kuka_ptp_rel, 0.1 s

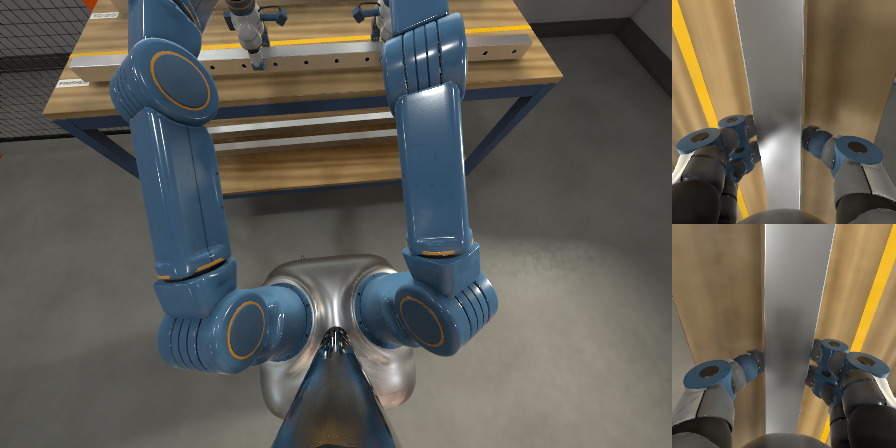R joints -22 59 -54 41 27 76 -11, 674 -194 509, 23 0 -97, 97 0 23, 35, tips 0 -28 115, 15 30 117, -15 30 117. L joints -6 56 15 37 -35 80 15, 676 130 510, 23 -1 -97, -97 0 -23, 35, tips 0 26 115, 16 -31 117, -15 -31 117. Torso joints 6. Camera 38 -6 894, 36 -4 -93, -10 -100 0

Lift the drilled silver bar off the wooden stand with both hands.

R: PTP_REL {A1 1.38, A2 1.23, A3 0.33, A4 -2.78, A5 0.13, A6 1.68, A7 0.47}
R: GRIP(20.1)
L: PTP_REL {A1 0.12, A2 0.15, A3 -0.07, A4 0.44, A5 -0.02, A6 -0.54, A7 0.16}
L: GRIP(20.0)
